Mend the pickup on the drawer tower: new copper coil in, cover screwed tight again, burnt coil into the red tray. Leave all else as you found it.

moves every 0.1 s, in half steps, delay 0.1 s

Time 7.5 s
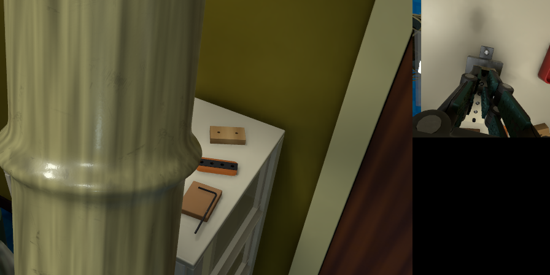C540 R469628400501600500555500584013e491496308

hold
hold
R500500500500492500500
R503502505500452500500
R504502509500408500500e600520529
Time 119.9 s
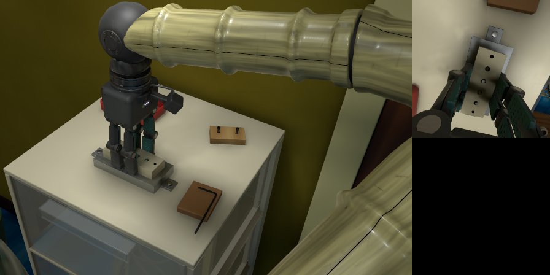C540 R476631397500600500452500412037e576551333

R497500499500494500500
R497500502500494500500
R498500504500498500500
R501500504500502500500
R504500502500504500500
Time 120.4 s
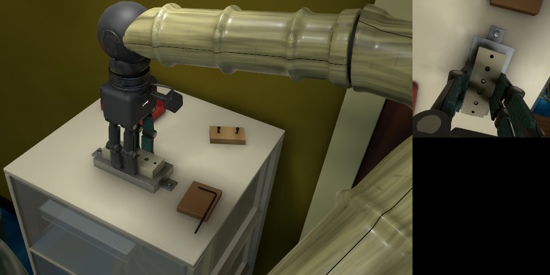C540 R476631397500600500455500411037e576551334

R506500501500504500500
hold
R500500500
R500500500502500499500
hold
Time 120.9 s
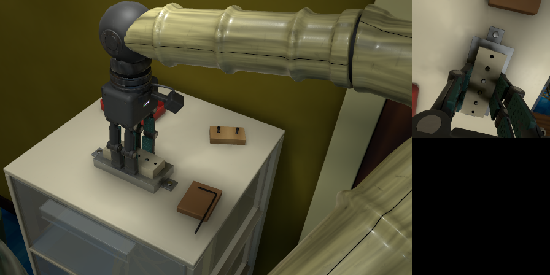C540 R476631397500600500453500412037e576551333

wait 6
R500502500
R500506500
R500508500e502510506
R500500500
Re496494498
